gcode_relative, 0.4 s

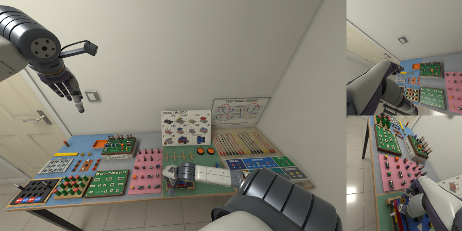R 395 -234 92, -1 -1 -100, 96 27 -1, 6, tips 16 32 124, 15 62 126, 6 44 73, -10 40 65, -21 39 59. L 613 -8 590, 0 0 -100, -100 0 0, 96, tips 15 12 123, 21 -106 124, 4 -106 125, -13 -107 122, -28 -104 102. Base. Camera 119 -54 788, 65 -50 -57, -61 -80 0

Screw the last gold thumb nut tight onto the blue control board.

T1 G91 G1 X0.2 Y-0.8 Z0.4 A-0.1 B-0.1 C-32.7 S0.0
T1 M100 (thumb) 0.4 6.1 -1.7
T1 M100 (index) 0.9 -7.2 -2.1
T1 M100 (middle) 0.2 -0.3 -2.0
T1 M100 (ring) 0.0 0.0 -1.5
T1 M100 (little) 0.0 -0.5 -2.0
